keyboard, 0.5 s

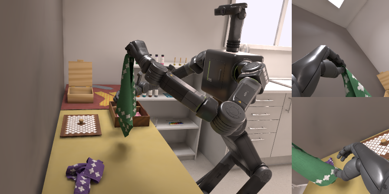R -92 383 1207, 7 25 -97, -100 0 -7, 32, tips 15 23 124, 24 70 125, 6 70 126, -10 40 66, -22 39 60. L -58 107 1065, -55 24 80, 13 97 -20, 0, tips 14 -40 125, 23 -48 125, 5 -49 126, -10 -43 56, -22 -42 51. Base. Camera 587, 2 28 96, 100 -7 0

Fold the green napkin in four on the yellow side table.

R> a15 f14 s21 q5 L> a1 r9 e14
